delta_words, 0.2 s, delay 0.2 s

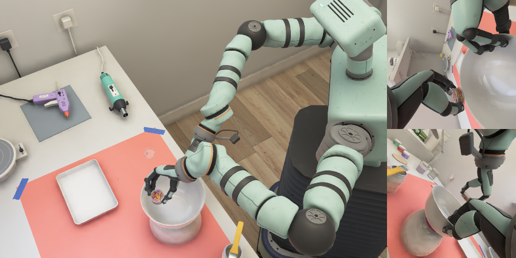R -16 1042 643, -18 95 -25, -57 -31 -76, 0, tips 12 31 104, 17 42 105, 4 44 104. L -98 985 551, -36 82 -44, 78 0 -62, 30, tips 13 -17 105, 18 -61 105, 3 -59 106. Camera 1192, 0 79 62, 100 1 0

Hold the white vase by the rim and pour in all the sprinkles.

R right 0 tipaway 0t501510496i499491497m500499500 L right 4 away 4 tipaway 4 ccw 6 tipright 3 close 15t501487498i499508498m500505499
